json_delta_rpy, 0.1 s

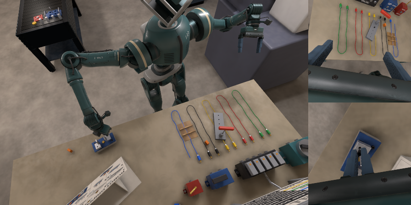R 191 -579 87, 0 0 -100, 81 59 0, 8. L 343 339 321, 58 -45 -68, -42 -88 23, 110. Base. Camera 667 -466 1025, -45 22 -87, 56 83 -7

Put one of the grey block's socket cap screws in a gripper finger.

{"right": {"position": {"x": -0.1, "y": -0.1, "z": -2.1}, "grip": 0.00}}
